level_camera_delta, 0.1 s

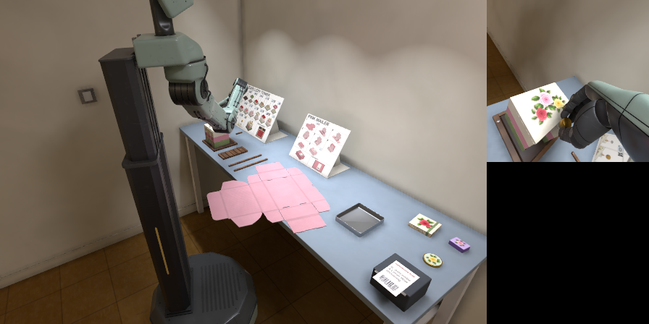R -150 677 1691, 0 100 0, -81 0 58, 17, tips 19 37 148, 30 72 150, 8 74 149, -13 50 69. Base. Camera 824, -2 50 86, 100 5 0

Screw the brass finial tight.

R499499500500536499485t502510498i499497499m499496499r500502499 B500500500
